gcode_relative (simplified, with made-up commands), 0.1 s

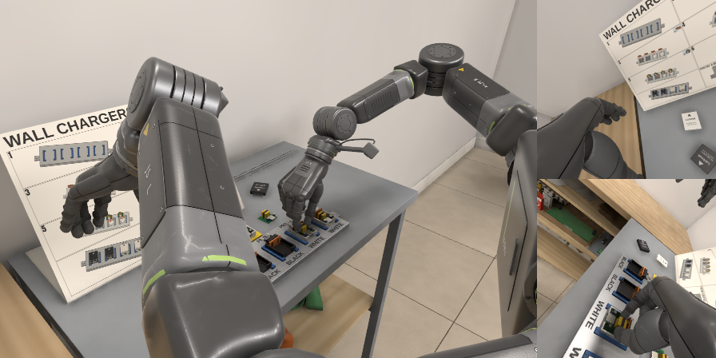R 445 -117 40, -1 3 -100, 31 95 3, 5, tips 15 33 125, 15 61 126, 7 44 65, -10 42 58, -21 41 53. L 568 239 208, 0 0 -100, -100 0 0, 96, tips 15 12 123, 21 -106 124, 4 -106 125, -13 -107 122, -28 -104 102. Base. Camera 232 551 525, 35 -80 -48, -91 -42 3

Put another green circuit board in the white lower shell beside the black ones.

T1 G91 G1 X8.9 Y-3.9 Z8.0 A-0.3 B-0.2 C0.5 S26.9
T1 M100 (thumb) 0.0 -5.0 -0.5
T1 M100 (index) 0.2 4.4 -0.1
T1 M100 (ring) 0.0 -1.5 1.2
T1 M100 (little) 0.0 -0.1 1.7
